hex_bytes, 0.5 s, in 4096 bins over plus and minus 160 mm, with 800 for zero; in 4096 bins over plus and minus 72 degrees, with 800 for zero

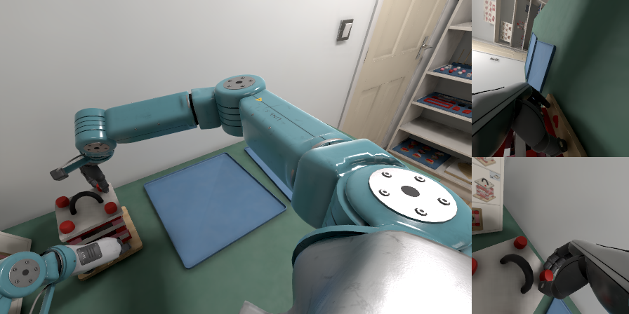R -352 415 427, 0 100 0, -76 0 65, 24, tips 14 28 124, 24 67 125, 7 67 125. L -313 535 298, -29 86 42, -81 1 -58, 47, tips 10 -4 123, 13 -89 125, 6 -43 73. Base. Head -59 37. Camera 558, 0 60 80, 100 0 0

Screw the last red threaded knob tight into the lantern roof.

7F17FE7FF7F97F332DB777FD7EE7FF80080080080080080080080080080080080086D800800800800800800800800800800800800800800
